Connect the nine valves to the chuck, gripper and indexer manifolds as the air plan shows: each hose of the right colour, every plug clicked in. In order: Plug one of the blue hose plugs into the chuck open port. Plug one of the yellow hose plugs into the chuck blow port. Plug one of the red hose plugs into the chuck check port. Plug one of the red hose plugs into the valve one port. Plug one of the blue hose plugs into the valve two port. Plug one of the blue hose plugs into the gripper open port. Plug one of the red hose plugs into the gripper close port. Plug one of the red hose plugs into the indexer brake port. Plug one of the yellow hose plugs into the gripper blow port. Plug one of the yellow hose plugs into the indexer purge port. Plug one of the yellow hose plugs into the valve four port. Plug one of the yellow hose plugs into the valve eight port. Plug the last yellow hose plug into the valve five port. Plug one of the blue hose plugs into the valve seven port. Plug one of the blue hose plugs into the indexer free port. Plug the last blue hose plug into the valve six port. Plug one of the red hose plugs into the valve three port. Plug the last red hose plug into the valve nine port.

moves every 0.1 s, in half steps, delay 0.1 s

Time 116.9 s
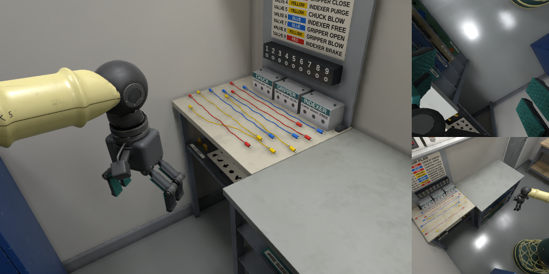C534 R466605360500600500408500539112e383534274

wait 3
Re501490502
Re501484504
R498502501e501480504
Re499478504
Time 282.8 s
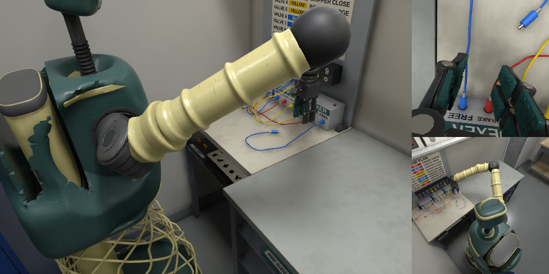C534 R581657510501600501468499595053e554546404

R406512515501548502500
R424504524501536502500
R446504522501522502500e488480533
R467508515e498496520
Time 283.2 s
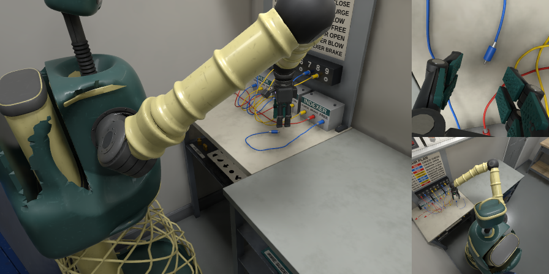C534 R561659512500600501503499600058e547536412

R485506507e501502510
R494502502500500500500e501502504
hold
hold
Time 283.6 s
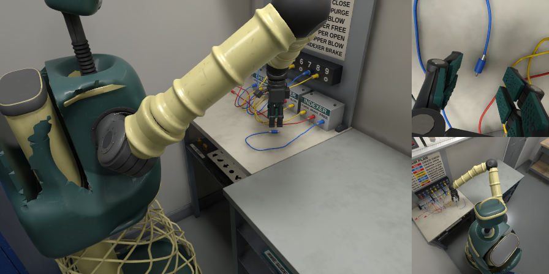C534 R557660514500600500507500600058e547535415

R488514502500502500466
R475528502498504501500
R476540504498506501500
R486546502500506500500e508514525
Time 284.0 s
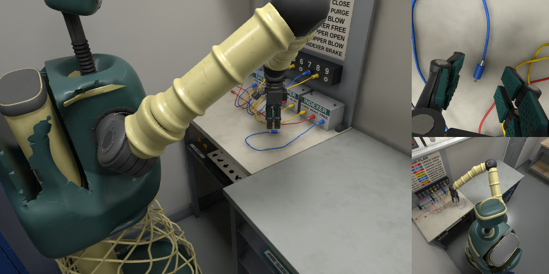C534 R554664514500600500509500600032e547535419

R494544500e512518517
R497534499
R498520501
R498510501
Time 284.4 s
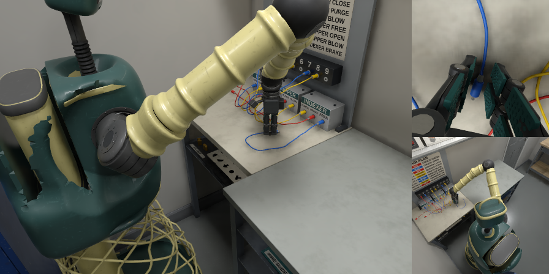C534 R553672514500600500511500599024e548538422

hold
R500504500
R500504500500500500490
R500504500500500500490
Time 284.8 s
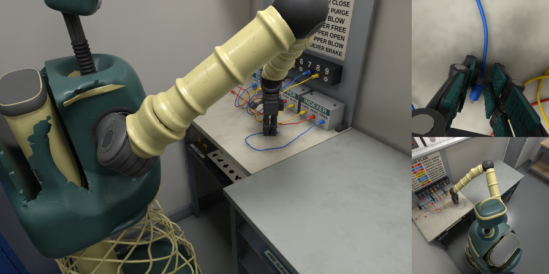C534 R552673514500600500511500599024e549538422

R500504500500500500490
R500504500500500500486
hold
hold
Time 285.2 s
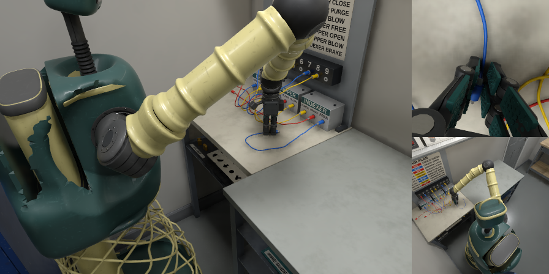C534 R552673514500600500511500599014e549538422

hold
hold
hold
hold
R500490500
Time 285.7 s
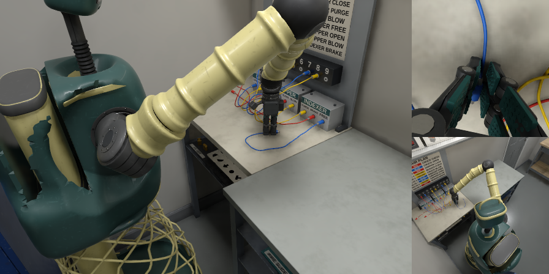C534 R552673514500600500511500599012e549538422

R498476501
R494456502500494500500e491486480
R490440503500486500500e489484472
R488422508500474500500e486482469
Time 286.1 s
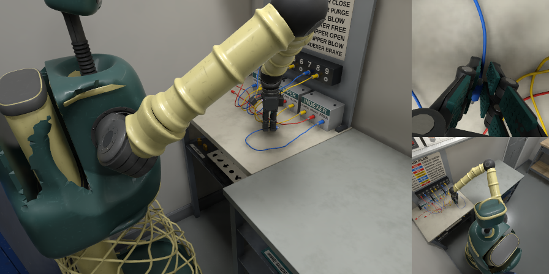C534 R551665515500600500506500600012e547535418

R483410514498466501500e486482469
R481404521498458501500e487484473
R485400526500454500500e491488478
R495402535500454500500e495492491
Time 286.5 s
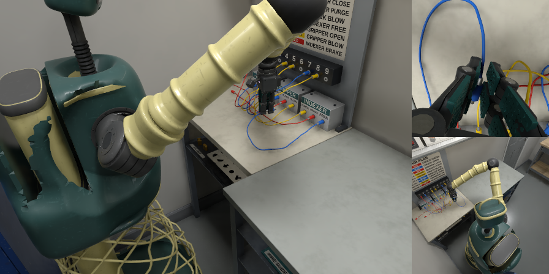C534 R548644519500600500476500597012e544531412

R506406546500458500500e498496507
R523420558498466501500e500500525
R540434565498476501500e503506543
R556456570500488500500e510514556
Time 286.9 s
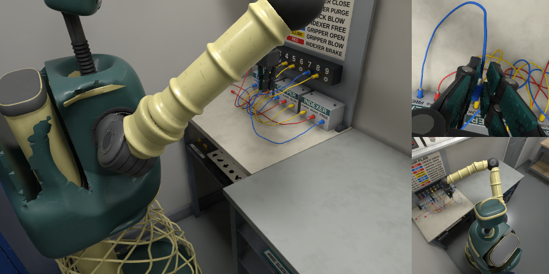C534 R552626530500600499452500588012e544531416

R571476572e514522563
R578494567e516528564
R578506561e515532560
R568512548e514530550
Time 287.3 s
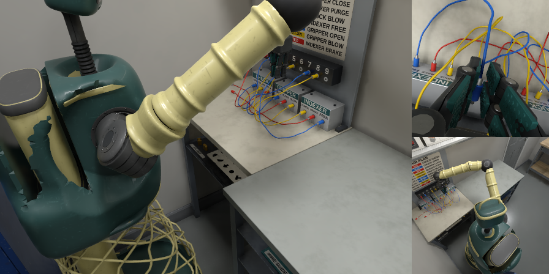C534 R566623542499600499451500587012e546535426

R553514535
R536510522
R523508514
R511504507
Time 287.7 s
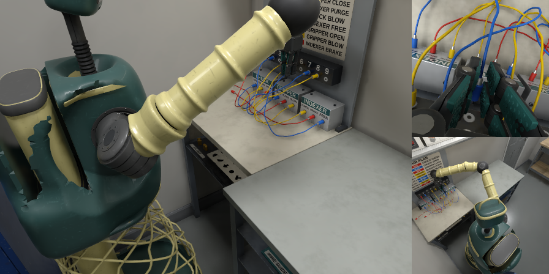C534 R576626549499600500451500587012e548541435

hold
R500500500
hold
R501500502
R507502508
